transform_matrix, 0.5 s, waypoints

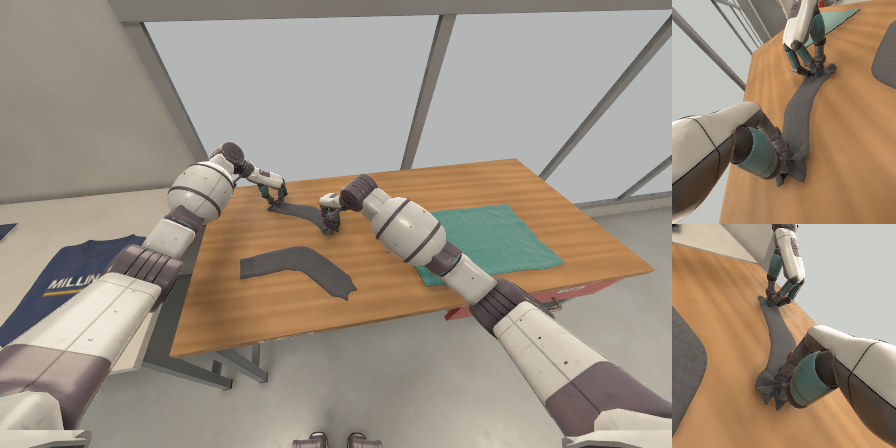R 722 19 861, 0 0 -100, 81 58 0, 0, tips 21 45 154, 31 64 155, 6 64 154. L 836 247 861, 1 0 -100, -28 96 -1, 0, tips 20 -48 154, 31 -64 155, 6 -63 154. Base. Head 0 49. Camera 156 0 1500, 66 0 -75, 0 -100 0
right matrix: -0.583 0.813 -0.002 0.722 0.813 0.583 0.002 0.019 0.003 0.000 -1.000 0.861; gripper: 0.000; thumb: 0.021 0.045 0.154; index: 0.031 0.064 0.155; middle: 0.006 0.064 0.154
left matrix: -0.961 -0.277 0.010 0.836 -0.277 0.961 -0.004 0.247 -0.008 -0.007 -1.000 0.861; gripper: 0.000; thumb: 0.020 -0.048 0.154; index: 0.031 -0.064 0.155; middle: 0.006 -0.063 0.154
base: 0.000 0.000 0.000
head: 0.000 0.849

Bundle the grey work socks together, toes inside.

right matrix: -0.582 0.813 -0.006 0.723 0.813 0.582 0.000 0.021 0.003 -0.005 -1.000 0.887; thumb: 0.026 0.084 0.135; index: 0.028 0.037 0.142; middle: 0.007 0.054 0.148
left matrix: -0.961 -0.278 0.006 0.835 -0.278 0.961 -0.005 0.246 -0.004 -0.007 -1.000 0.887; thumb: 0.027 -0.090 0.134; index: 0.028 -0.038 0.142; middle: 0.007 -0.051 0.147
